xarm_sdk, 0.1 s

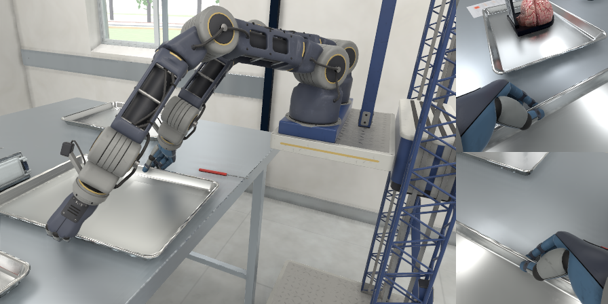R 590 422 21, 53 45 -72, 8 -87 -48, 0, tips 13 34 104, 14 44 104, 5 38 53, -9 36 47. L 566 735 20, 58 -27 -77, 5 -93 37, 0, tips 14 -33 103, 14 -44 104, 5 -38 53, -9 -37 46. Camera 38 1111 436, 37 -84 -38, -91 -42 4
right.set_servo_cartesian([590.2, 422.0, 20.9, -146.0, -29.9, -13.7])
right.set_gripper_position(0)
right.move_thumb(13.1, 34.0, 103.6)
right.move_index(13.9, 44.2, 104.5)
right.move_middle(5.3, 37.8, 53.0)
right.move_ring(-8.5, 35.9, 46.7)
left.set_servo_cartesian([565.8, 734.5, 20.4, 154.5, -31.9, 17.5])
left.set_gripper_position(0)
left.move_thumb(13.8, -33.5, 103.2)
left.move_index(14.0, -44.1, 104.0)
left.move_middle(5.4, -37.7, 52.6)
left.move_ring(-8.8, -36.6, 46.3)

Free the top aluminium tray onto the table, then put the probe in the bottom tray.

right.set_servo_cartesian([589.5, 421.6, 19.7, -146.2, -30.0, -13.6])
right.move_thumb(14.1, 51.5, 95.6)
right.move_index(17.9, 26.2, 94.5)
right.move_middle(5.2, 37.2, 53.5)
right.move_ring(-8.5, 35.8, 46.9)
left.set_servo_cartesian([567.3, 734.7, 19.9, 154.5, -31.9, 17.6])
left.move_thumb(13.8, -49.9, 95.7)
left.move_index(17.5, -27.1, 94.5)
left.move_middle(5.3, -37.2, 53.2)
left.move_ring(-8.7, -36.2, 46.8)
